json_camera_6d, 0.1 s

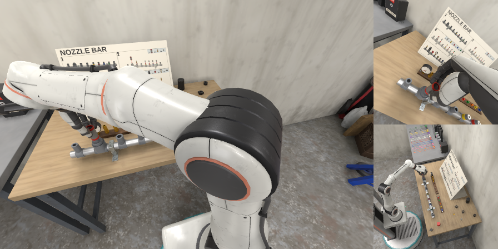R -376 15 596, 0 72 70, -27 -67 69, 22, tips 21 41 176, 33 83 178, 9 86 178, -15 61 80, -31 59 72. Base. Camera 597, 0 -72 -70
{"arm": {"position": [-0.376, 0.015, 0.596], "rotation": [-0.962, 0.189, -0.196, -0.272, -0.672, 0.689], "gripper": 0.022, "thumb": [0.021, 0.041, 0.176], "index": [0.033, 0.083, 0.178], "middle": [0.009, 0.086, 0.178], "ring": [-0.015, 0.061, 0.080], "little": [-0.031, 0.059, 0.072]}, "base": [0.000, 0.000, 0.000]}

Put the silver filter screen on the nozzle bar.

{"arm": {"position": [-0.377, 0.019, 0.599], "rotation": [-0.962, 0.189, -0.196, -0.272, -0.672, 0.689], "gripper": 0.007, "thumb": [0.020, 0.048, 0.175], "index": [0.033, 0.082, 0.177], "middle": [0.009, 0.080, 0.176], "ring": [-0.015, 0.061, 0.080], "little": [-0.031, 0.059, 0.072]}, "base": [0.000, 0.000, 0.000]}
